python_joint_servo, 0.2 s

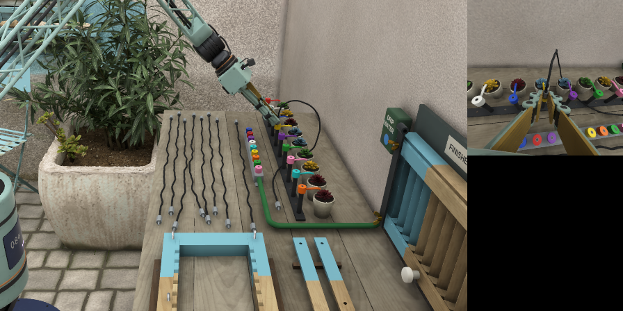R joints -33 41 97 -79 30 113, 942 389 118, 69 -14 -71, -20 -98 -1, 14. Torso joints 38. Base. Camera 659 -1165 756, 9 89 -45, 100 -7 5
arm.servo_j([-0.572, 0.712, 1.700, -1.383, 0.527, 1.966])
arm.gripper.move(0.014)
torso.move(0.038)
base.move(0.000, 0.000, 0.000)

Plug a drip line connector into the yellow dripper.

arm.servo_j([-0.574, 0.712, 1.699, -1.384, 0.531, 1.968])
arm.gripper.move(0.029)
